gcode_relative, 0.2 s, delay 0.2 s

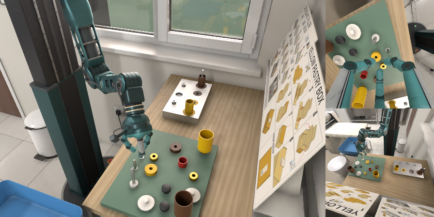R 448 -210 156, 0 0 -100, -68 73 0, 24, tips 0 -21 153, 17 10 152, -18 10 152. Base. Camera 793 -720 810, -35 71 -61, 90 44 -1

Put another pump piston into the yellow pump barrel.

G91 G1 X-0.9 Y-7.2 Z-13.1 A-0.3 B0.0 C-0.5 S24.0
